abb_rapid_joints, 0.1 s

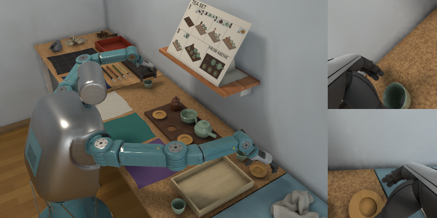R joints 122 48 -97 35 82 -55 43, 765 -574 56, 20 16 -97, 67 -75 1, 96, tips 15 -12 123, 22 104 125, 4 106 125. L joints 123 53 -91 78 77 -66 29, 729 353 74, 0 1 -100, -100 0 0, 84, tips 15 3 124, 21 -97 125, 4 -97 125. Torso joints 59. Base. Camera -155 -1162 1098, 45 67 -59, 84 -55 1
T_ROB_R: MoveAbsJ [121.7,48.2,-97.4,35.0,81.6,-55.5,43.4], vmax, fine, tool0;
T_ROB_R: g_MoveTo 96.0;
T_ROB_R: Set_thumb [14.6,-11.8,123.1];
T_ROB_R: Set_index [21.6,104.2,124.8];
T_ROB_R: Set_middle [4.0,106.0,125.4];
T_ROB_L: MoveAbsJ [123.3,52.5,-90.5,78.5,77.2,-65.6,28.8], vmax, fine, tool0;
T_ROB_L: g_MoveTo 84.3;
T_ROB_L: Set_thumb [15.0,2.5,124.3];
T_ROB_L: Set_index [20.8,-96.7,125.4];
T_ROB_L: Set_middle [4.2,-96.8,125.0];
Set_torso [59.1];
Set_base [0.0,0.0,0.0];

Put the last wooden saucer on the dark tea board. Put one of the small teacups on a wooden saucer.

T_ROB_R: MoveAbsJ [121.6,48.2,-97.4,35.1,81.4,-55.3,43.5], vmax, fine, tool0;
T_ROB_R: Set_thumb [14.7,-11.9,123.4];
T_ROB_R: Set_index [21.6,105.8,124.6];
T_ROB_R: Set_middle [4.0,106.2,125.4];
T_ROB_L: MoveAbsJ [123.3,52.5,-90.5,78.5,77.2,-65.5,28.8], vmax, fine, tool0;
T_ROB_L: Set_index [20.9,-96.7,125.4];
T_ROB_L: Set_middle [4.2,-96.2,125.0];
Set_base [0.1,-0.1,0.0];
